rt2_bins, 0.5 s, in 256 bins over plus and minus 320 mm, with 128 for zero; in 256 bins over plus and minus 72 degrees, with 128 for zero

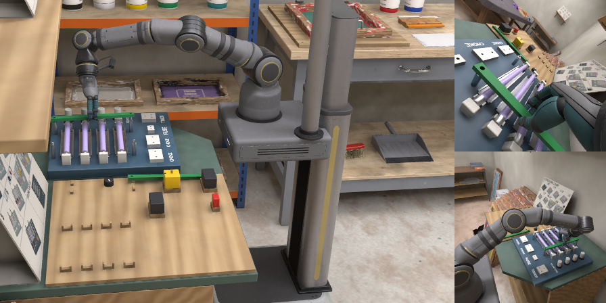R 579 68 90, 0 0 -100, -1 100 0, 11, tips 12 26 105, 17 50 105, 3 50 105. Base. Camera 573 1986 969, -18 -87 -46, -98 18 5

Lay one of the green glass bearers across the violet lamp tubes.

0 128 128 126 128 128 127 254 128 128 128 128 128 128 128 128 128 128 128 128
